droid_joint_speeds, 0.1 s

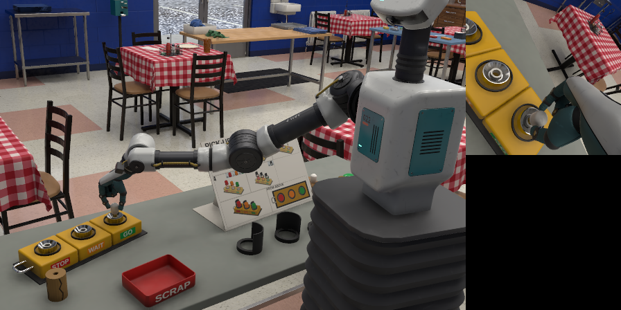R joints 46 25 39 5 -56 22, 593 -533 102, -5 3 -100, 79 -60 -6, 17, tips 15 24 125, 16 66 126, 7 45 69, -10 42 61, -22 41 56. Torso joints 450. Base. Camera 754 936 854, -32 -87 -37, -94 33 4

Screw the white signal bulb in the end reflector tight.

[0.00, 0.00, 0.00, 0.00, 0.00, 0.00, 0.85, -0.060, 0.027, 0.000, 0.055, -0.032, 0.000, 0.000, 0.000, 0.000, 0.000, 0.000, 0.000, 0.000, 0.000, 0.000, 0.000, 0.000, 0.000, 0.00]
